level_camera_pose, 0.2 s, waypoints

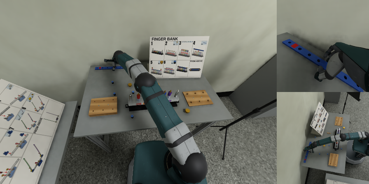R -219 616 742, -31 95 0, -11 -3 99, 25, tips 17 19 106, 16 74 107, 6 44 75. Base. Head 5 53. Camera 1424, 0 79 61, 100 0 0
R445654436469595500489497599025t500500500i500500500m500500500 B500500500 E500500

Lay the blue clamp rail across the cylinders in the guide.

R445656436469595500489497599025t499500500
